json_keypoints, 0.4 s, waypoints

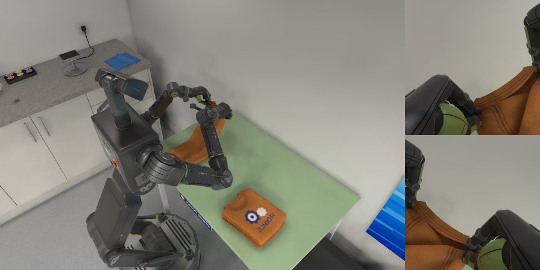R 547 14 1037, 41 19 -89, 89 13 44, 0, tips 15 37 124, 21 49 125, 4 48 124, -13 47 122, -27 49 109. L 552 159 1035, 40 -20 -89, -89 15 -43, 0, tips 16 -39 124, 21 -52 126, 3 -51 124, -13 -47 122, -28 -49 109. Base. Camera -209 -875 1986, 42 60 -68, 80 -60 -4
{"right": {"points": [497.3, -8.8, 1143.6, 537.9, 12.8, 1032.3, 555.7, 15.5, 1041.1], "thumb": [15.4, 36.9, 124.3], "index": [21.3, 49.2, 125.3], "middle": [4.3, 47.7, 123.8], "ring": [-12.8, 47.1, 121.9], "little": [-27.2, 49.1, 109.2]}, "left": {"points": [504.4, 183.6, 1142.6, 543.3, 161.0, 1030.9, 561.1, 158.0, 1039.5], "thumb": [15.6, -38.8, 124.3], "index": [20.7, -51.9, 126.1], "middle": [3.5, -50.6, 123.9], "ring": [-12.9, -47.1, 121.8], "little": [-28.0, -49.3, 109.1]}, "base": [0.0, 0.0, 0.000]}

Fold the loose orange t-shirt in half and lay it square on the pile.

{"right": {"points": [496.4, -8.8, 1147.2, 536.9, 12.8, 1035.8, 554.7, 15.4, 1044.7], "thumb": [20.8, 78.8, 100.5], "index": [18.0, 24.1, 111.5], "middle": [5.0, 38.3, 118.4], "ring": [-12.8, 48.0, 121.9], "little": [-27.1, 49.1, 109.2]}, "left": {"points": [503.4, 183.7, 1146.1, 542.3, 161.0, 1034.4, 560.1, 158.0, 1043.0], "thumb": [21.0, -79.7, 100.0], "index": [18.9, -26.1, 113.3], "middle": [4.7, -41.5, 118.7], "ring": [-12.9, -47.0, 121.8], "little": [-27.9, -49.3, 109.1]}, "base": [-0.2, 0.1, 0.000]}
